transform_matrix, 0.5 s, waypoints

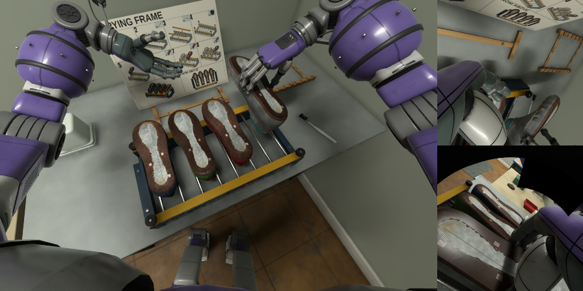R 494 -76 209, -8 24 -97, -49 83 25, 72, tips 14 3 124, 21 89 126, 5 91 125, -12 95 121. L 546 182 259, -8 -99 15, -22 16 96, 92, tips 15 7 124, 21 -100 125, 4 -101 125, -13 -101 121. Base. Head 6 63. Camera 132 6 535, 45 5 -89, 10 -100 0
right matrix: -0.866 -0.493 -0.082 0.494 -0.497 0.835 0.236 -0.076 -0.048 0.245 -0.968 0.209; gripper: 0.072; thumb: 0.014 0.003 0.124; index: 0.021 0.089 0.126; middle: 0.005 0.091 0.125; ring: -0.012 0.095 0.121
left matrix: 0.972 -0.220 -0.082 0.546 -0.047 0.160 -0.986 0.182 0.230 0.962 0.145 0.259; gripper: 0.092; thumb: 0.015 0.007 0.124; index: 0.021 -0.100 0.125; middle: 0.004 -0.101 0.125; ring: -0.013 -0.101 0.121
base: 0.000 0.000 0.000
head: 0.100 1.099

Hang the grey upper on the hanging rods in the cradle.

right matrix: -0.867 -0.495 -0.061 0.470 -0.494 0.869 -0.025 -0.096 0.065 0.009 -0.998 0.184; gripper: 0.058; thumb: 0.016 0.047 0.117; index: 0.021 0.068 0.124; middle: 0.004 0.079 0.124; ring: -0.012 0.089 0.122
left matrix: 0.972 -0.222 -0.082 0.545 -0.047 0.160 -0.986 0.183 0.232 0.962 0.145 0.260; gripper: 0.093; thumb: 0.016 0.007 0.124; index: 0.020 -0.101 0.125; middle: 0.004 -0.100 0.125
head: 0.100 1.098
